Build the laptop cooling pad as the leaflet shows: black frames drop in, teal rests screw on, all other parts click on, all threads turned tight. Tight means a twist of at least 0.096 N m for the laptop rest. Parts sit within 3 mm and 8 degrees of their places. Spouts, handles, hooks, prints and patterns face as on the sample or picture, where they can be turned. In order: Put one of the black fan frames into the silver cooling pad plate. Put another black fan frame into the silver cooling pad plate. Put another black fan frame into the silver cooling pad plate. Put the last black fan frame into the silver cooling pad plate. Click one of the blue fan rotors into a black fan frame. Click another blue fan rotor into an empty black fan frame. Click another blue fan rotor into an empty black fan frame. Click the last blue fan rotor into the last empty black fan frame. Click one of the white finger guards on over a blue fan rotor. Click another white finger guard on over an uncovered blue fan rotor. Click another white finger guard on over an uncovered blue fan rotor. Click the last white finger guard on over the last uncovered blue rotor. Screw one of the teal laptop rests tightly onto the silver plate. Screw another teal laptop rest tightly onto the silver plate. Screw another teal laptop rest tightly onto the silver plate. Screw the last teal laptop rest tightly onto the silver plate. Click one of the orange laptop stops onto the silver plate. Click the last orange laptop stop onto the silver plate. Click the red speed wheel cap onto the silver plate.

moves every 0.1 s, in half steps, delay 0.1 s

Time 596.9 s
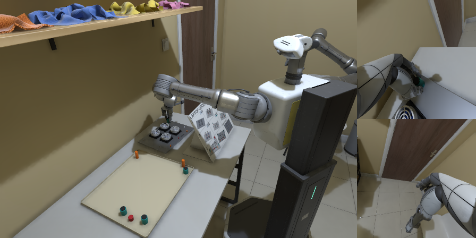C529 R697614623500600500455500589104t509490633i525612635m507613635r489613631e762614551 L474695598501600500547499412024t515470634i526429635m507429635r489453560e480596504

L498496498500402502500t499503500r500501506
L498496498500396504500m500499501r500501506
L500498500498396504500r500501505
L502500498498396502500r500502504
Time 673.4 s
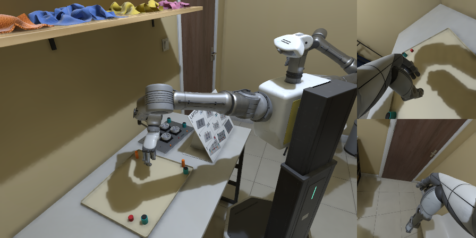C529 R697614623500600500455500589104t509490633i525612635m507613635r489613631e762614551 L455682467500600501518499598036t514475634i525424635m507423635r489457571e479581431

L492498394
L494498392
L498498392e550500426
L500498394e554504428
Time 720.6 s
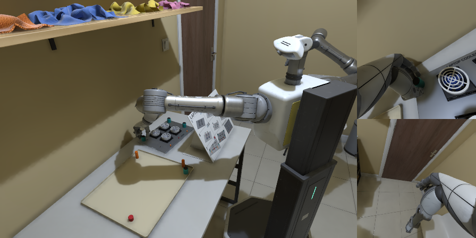C529 R697614623500600500455500589104t509490633i525612635m507613635r489613631e762615551 L435695542501600500594499465033t515474634i526425635m507425635r489456565e471596461

L502496500498404502500
L502498500498404502500r500500502
L502500498498404502500
L502500498498412500500e514528578
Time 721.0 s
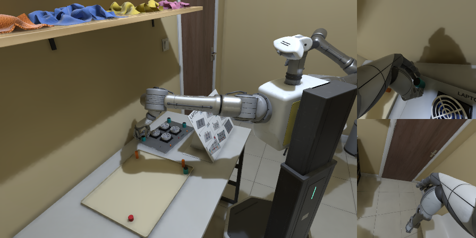C529 R697614623500600500455500589104t509490633i525612635m507613635r489613631e762615551 L435695543500600501594499535033t515474634i526425635m507425635r489457570e471601476

L502500498498426500500
L502498498498450500500
L502498498498476500500
L502498498
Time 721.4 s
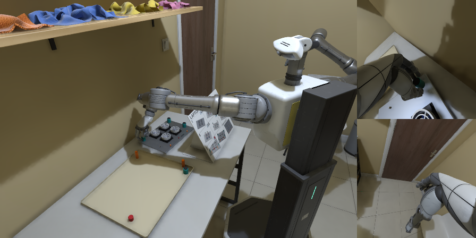C529 R697614623500600500455500589104t509490633i525612635m507613635r489613631e762615551 L435695543500600500562500579033t515474634i526425635m507425635r489457571e474606488

hold
hold
Lt500498500i500503500m500503500
Lt501494500i500505500m500506500
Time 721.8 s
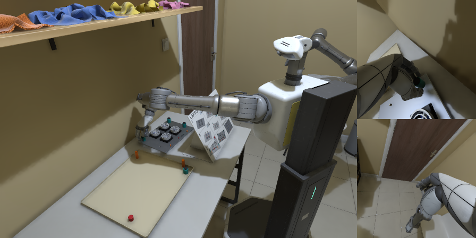C529 R697614623500600500455500589104t509490633i525612635m507613635r489613631e762615551 L435695543500600500559500580033t515474634i526425635m507425635r489457571e474607489

Lt501491500m500505500
Lt501496500i500505500m500505500
Lt500502500i500505500m500505500
Lt500498500i499501500m500501500
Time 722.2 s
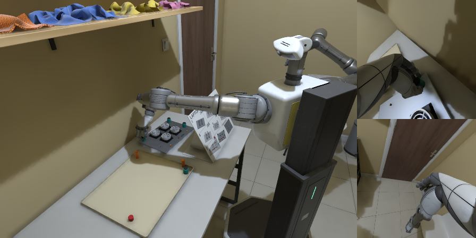C529 R697614623500600500455500589104t509490633i525612635m507613635r489613631e762615551 L435695543500600500560500580022t515469634i526430636m507430635r489457571e474607489

L500498498500506500500t501490498i499503499m499503499r500500498
L500498498500518500500t501484496i499506498m499506497r500500497
L500498498500538500500t501484495i499508497m499507496
L500498498502556500500t501483495i499509497m500509496r500500497
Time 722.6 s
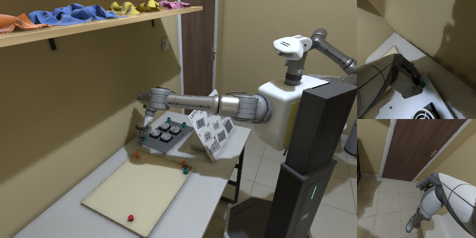C529 R697614623500600500455500589104t509490633i525612635m507613635r489613631e762615551 L435695543500600499567501574020t516467634i526431635m506432635r489457569e474606488

L500498498502574500500t501484495m500508497r500500497
L498498498500586500500t501484496r500500497
L500498498500590500500t501484495r500499497
L500498498500590498500t501483495r500499497
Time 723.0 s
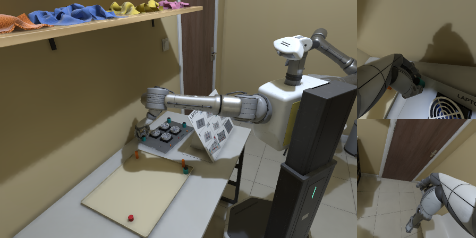C529 R697614623500600500455500589104t509490633i525612635m507613635r489613631e762615551 L435695543500600499597500525019t516468634i526432635m506432635r489457566e472601477

L500498498502590498500t501483495r500499497
L500498498502590500500t500483495r500499497
L500500498502588500500t500483495
L502500498502584498500t500483495r500499498e502492460
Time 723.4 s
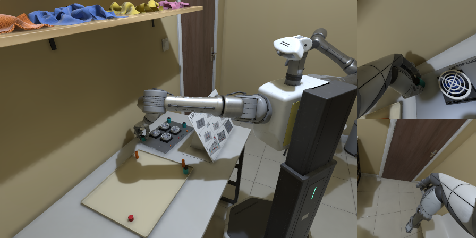C529 R697614623500600500455500589104t509490633i525612635m507613635r489613631e762615551 L435695542500600499591500458019t516467634i526432635m506432635r489455562e471597461

L502500498502574498500t500484495r500498499
L500500500502560498500t500485495
L498498500504536500500t500484495
L498498500504514500500t499484495
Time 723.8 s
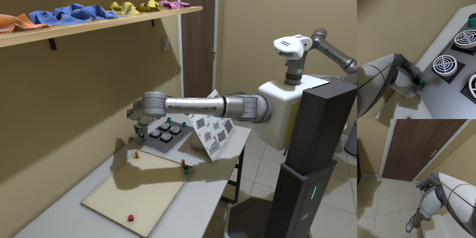C529 R697614623500600500455500589104t509490633i525612635m507613635r489613631e762614551 L435695542500600499559499419019t516467634i526432635m506432635r489453560e471597454

L500498500t500483495m500507498
Lt499483495
Lt499485496i499507499m500506498
Lt500493498i499503499m500503499
Lt500500499i500499500m500500499
Lt500501500m500499500
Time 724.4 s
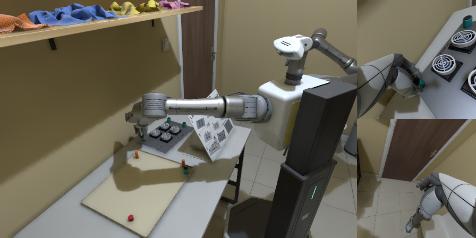C529 R697614623500600500455500589104t509490633i525612635m507613635r489613631e762614551 L435695542500600500556500417019t516468634i526432635m506433635r489453560e471598452

Li500499500m500499500
L502500498500484500500i500499500m500498500
L504500498498462498500t500501500i500498500m500497500
L504498500498444500500t499504500i500495500m500495500
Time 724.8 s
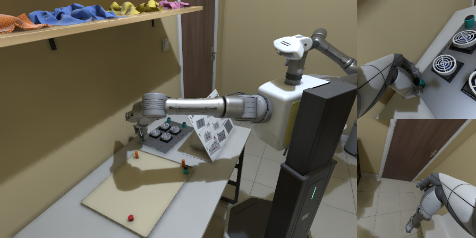C529 R697614623500600500455500589104t509490633i525612635m507613635r489613631e762614551 L435695542500600500560500420023t515470634i526431635m506431635r489453560e471597453

L500498500498426502500e498504532
L498496500500410502500t500502500i500497500
L498496498500404502500m500499500r500502504
L500496500498404502500r500501505
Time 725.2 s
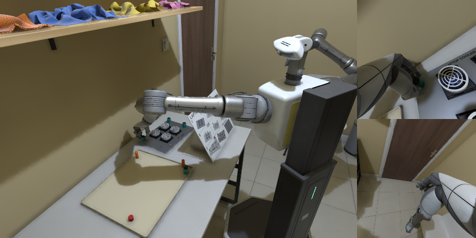C529 R697614623500600500455500589104t509490633i525612635m507613635r489613631e762615551 L435695542501600500592499461031t515473634i526426635m506426635r489453560e471597460

L502498500498404502500r500501506
L502498500498404502500i500499500m501499500r500501506
L502498500498404500500r500501505
L502498498498408500500t500501500r500502504
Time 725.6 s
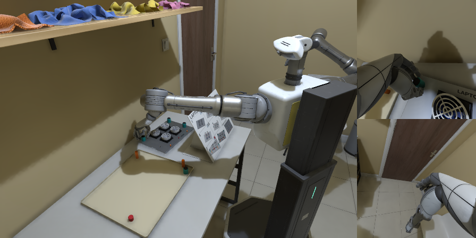C529 R697614623500600500455500589104t509490633i525612635m507613635r489613631e762615551 L435695543500600501595500532031t515473634i526426635m506426635r489455567e471602475

L502498498498422500500
L502498498498444500500
L502498498498472500500
hold
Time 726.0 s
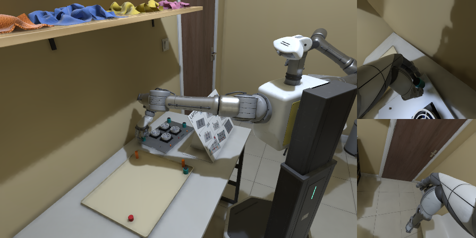C529 R697614623500600500455500589104t509490633i525612635m507613635r489613631e762615551 L435695543500600501563500578033t515474634i526425635m507425635r489457571e473608487

hold
L502500498500500500500t500497500i500501500m500502500
L502500498500498500500t501495500i500505500m500505500
Li500508500
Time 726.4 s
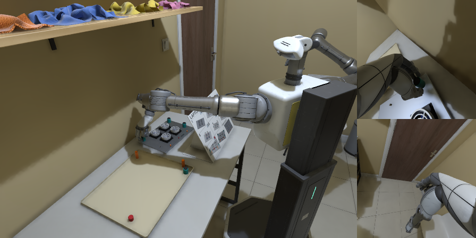C529 R697614623500600500455500589104t509490633i525612635m507613635r489613631e762615551 L435695543500600500560500580031t515473634i526425635m507426635r489457571e474608488

Lt501496500i500504500m500505500
Lt501496500i500504500m500505500
L500498498500502500500i499499500
L500498498500508500500t500495499i499503499m500502499
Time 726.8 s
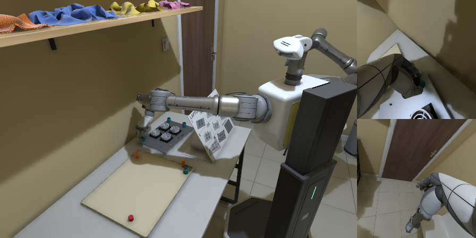C529 R697614623500600500455500589104t509490633i525612635m507613635r489613631e762615551 L435695542500600500559500581022t515469634i526431635m507431636r489457571e474608488

L502498500500518500500t501489497i499506499m499504498r500500497
L500498500500538500500t501489496i499507498
L500498498500556500500t500490497r500500497e492476468
L500498498502574500500t501488497i499508498m500507498r500500497
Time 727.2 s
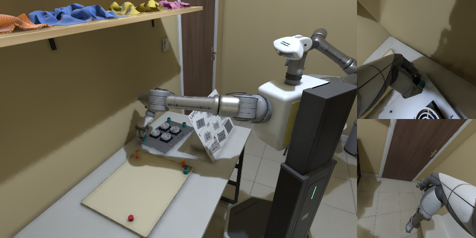C529 R697614623500600500455500589104t509490633i525612635m507613635r489613631e762615551 L435695543500600499575500566020t516467634i526431635m506431635r489457568e473606486

L500498498502586500500t501486496i499509498m500507497r500500497
L500498498500590500500t501484496m500508497r500500497
L500498498500590500500t501483495r500499497
L502498498502590498500t501483495r500499497
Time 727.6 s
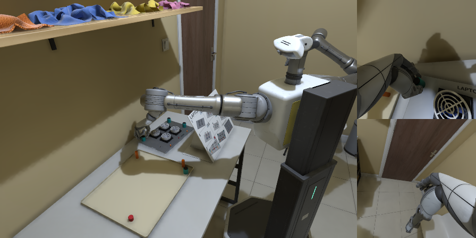C529 R697614623500600500455500589104t509490633i525612635m507613635r489613631e762614551 L435695542500600499600501508019t516468634i526432635m506432635r489457565e471600472

L502498500502590498500t501483495r500499497
L502500500502588498500t501484495i499509497
L504500498502584498500t500483495r500499498
L504500500502574498500t500484495
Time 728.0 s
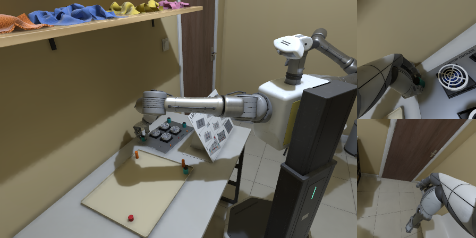C529 R697614623500600500455500589104t509490633i525612635m507613635r489613631e762614551 L435695542500600499582499443019t516467634i526432635m506432635r489455562e471597458

L504500500502560498500t500484495r500498499
L502498500502536500500t500484495
L502498502502514500500t500484495
Lt500484495
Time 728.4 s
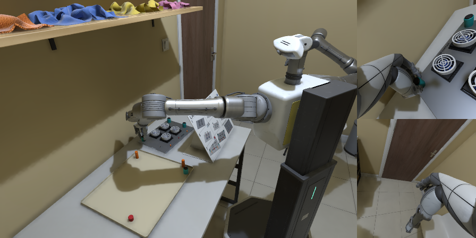C529 R697614623500600500455500589104t509490633i525612635m507613635r489613631e762614551 L435695542499600499556500417019t516467634i526432635m506432635r489454560e471598452

Lt500484495
Lt500486496i498507498m500506498
Lt500494498i499503499m500502499
Lt500500499i500499500m500499500
L502498500t500501500
L502498500500498498500i500499500m500499500
L504498498500480498500i500499500m500499500
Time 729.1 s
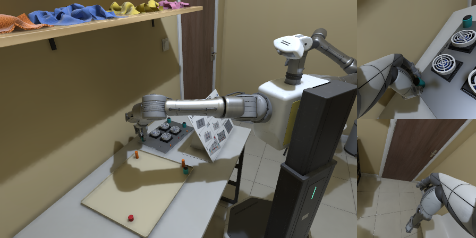C529 R697614623500600500455500589104t509490633i525612635m507613635r489613631e762614551 L435695542500600500556500417022t515470634i526431635m506431635r489453560e471599452

L504500498500460500500t500501500i500497500m500497500e500478530
L502500500498444500500t499504500i500495500m500495500r500501502
L500496500498426500500m500494500r500501505
L498494498500412502500r500501506
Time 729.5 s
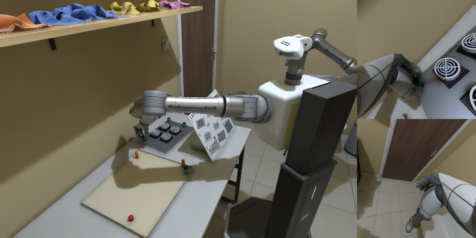C529 R697614623500600500455500589104t509490633i525612635m507613635r489613631e762614551 L436696543501600500575499434026t515471634i526428635m506428635r489454561e471596456

L498496498498406504500m500499500r500501506
L498498500498404502500r500501505e500516580
L500498500498404502500r500502504
L502498498498404502500r500501503
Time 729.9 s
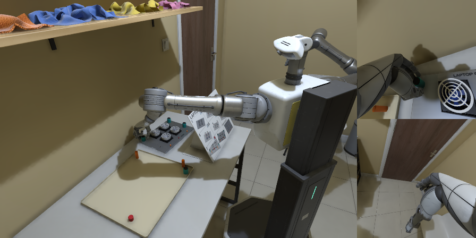C529 R697614623500600500455500589104t509490633i525612635m507613635r489613631e762614551 L435695543501600501600499496032t515474634i526426635m506424635r489455568e471598468

L502498498498402502500
L500498498498408500500
L502498498498422500500
L502498498498444500500
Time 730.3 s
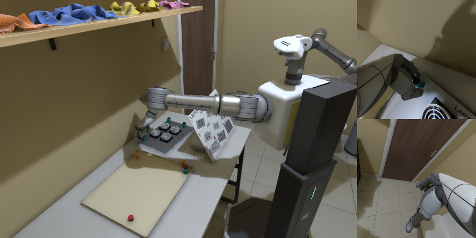C529 R697614623500600500455500589104t509490633i525612635m507613635r489613631e762615551 L435695543500600501579499562032t515474634i526426635m506425635r489456571e473604483

L500498498498472500500
hold
hold
L500500498500498500500
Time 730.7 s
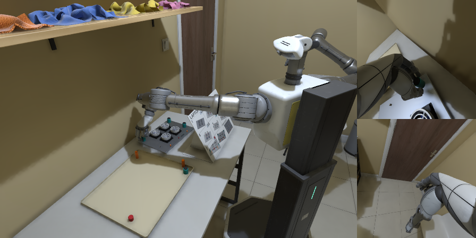C529 R697614623500600500455500589104t509490633i525612635m507613635r489613631e762615551 L435695543500600500560500580032t515474634i526426635m506425635r489456571e474607489

Lt501496500i500504500m500504500
Li500505500
Lt501496500m500505500
Lt501496500i499505500m500505500
